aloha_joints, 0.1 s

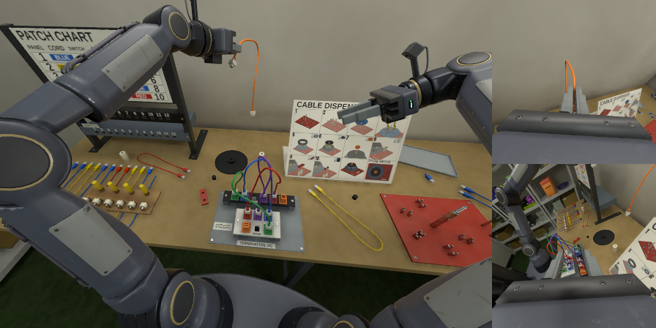R joints 14 27 21 58 35 100 -66, 487 -133 345, -15 88 -45, 95 0 -31, 40. L joints 7 13 24 70 -6 34 -10, 628 180 437, 87 -37 -32, -33 -93 16, 4. Torso joints 440. Base. Camera 50 18 594, 66 15 -73, 22 -97 0
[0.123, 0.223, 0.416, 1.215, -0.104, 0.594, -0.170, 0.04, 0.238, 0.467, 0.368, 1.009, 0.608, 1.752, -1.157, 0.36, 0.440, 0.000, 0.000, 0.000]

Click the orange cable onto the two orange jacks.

[-0.009, 0.233, 0.346, 1.072, -0.254, 0.651, 0.025, 0.00, 0.238, 0.467, 0.368, 1.009, 0.608, 1.752, -1.157, 0.36, 0.440, 0.000, 0.000, 0.000]
